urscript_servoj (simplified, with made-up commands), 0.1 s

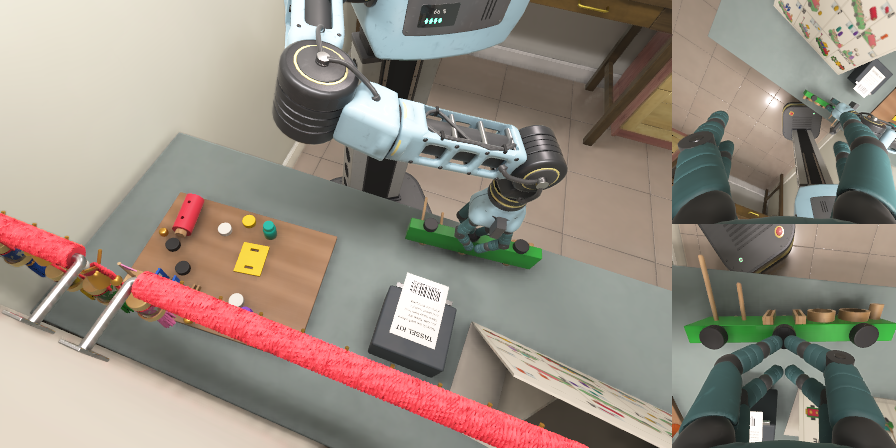R joints 89 20 -103 95 87 -77 14, 444 -25 870, 1 0 -100, 48 88 0, 1, tips 18 -9 131, 19 8 130, -19 9 130, -19 -8 130. L joints 140 12 -138 42 -35 108 -73, 539 207 1261, 0 0 -100, 0 -100 0, 112, tips 19 66 131, 19 -66 131, -19 -66 131, -19 66 131. Torso joints 685. Base. Camera 694 -369 1463, -49 14 -86, 23 97 3
right: servoj([1.5524, 0.3487, -1.7990, 1.6567, 1.5223, -1.3379, 0.2504])
right: rq_move(253)
right: set_thumb([0.018, -0.009, 0.131])
right: set_index([0.019, 0.008, 0.130])
right: set_middle([-0.019, 0.009, 0.130])
right: set_ring([-0.019, -0.008, 0.130])
left: servoj([2.4437, 0.2069, -2.4172, 0.7304, -0.6083, 1.8815, -1.2722])
left: rq_move(0)
left: set_thumb([0.019, 0.066, 0.131])
left: set_index([0.019, -0.066, 0.131])
left: set_middle([-0.019, -0.066, 0.131])
left: set_ring([-0.019, 0.066, 0.131])
set_torso([0.685])
set_base([0.000, 0.000, 0.0000])

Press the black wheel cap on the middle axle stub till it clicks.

right: servoj([1.5330, 0.3420, -1.8103, 1.6431, 1.5057, -1.3216, 0.2482])
right: rq_move(247)
right: set_thumb([0.018, -0.010, 0.131])
right: set_index([0.019, 0.010, 0.131])
right: set_middle([-0.019, 0.010, 0.131])
right: set_ring([-0.019, -0.010, 0.131])
left: servoj([2.4380, 0.2036, -2.4176, 0.7205, -0.6087, 1.8841, -1.2758])
set_base([0.000, 0.000, -0.0001])
